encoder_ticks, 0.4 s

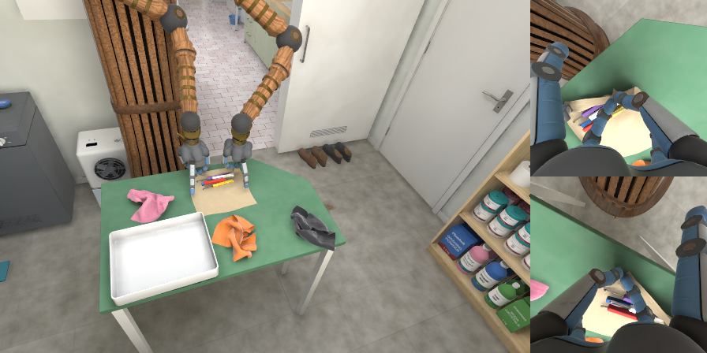R joints -99 63 133 85 -58 -50 -83, 353 140 857, 0 0 -100, 28 96 1, 0, tips 0 -2 177, 135 0 167, 0 18 177, -140 0 163. L joints 72 59 -132 101 56 -70 -33, 402 320 901, -21 0 -98, -14 99 3, 0, tips 0 1 176, 116 0 177, 0 -18 177, -116 0 177. Torso joints 675. Base. Camera 1378 15 1860, -64 30 -70, 34 94 9
917,2764,3562,3016,1392,1482,1107,0,0,-2,177,135,0,167,0,18,177,-140,0,163,2863,2718,542,3200,2682,1253,1678,0,0,1,176,116,0,177,0,-18,177,-116,0,177,675,0,0,2048

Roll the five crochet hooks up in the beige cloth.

920,2763,3559,3008,1383,1483,1116,0,0,12,168,130,0,171,0,-2,165,-129,0,171,2863,2719,542,3200,2682,1252,1678,0,0,-10,169,116,0,177,0,0,167,-115,0,177,675,0,0,2048
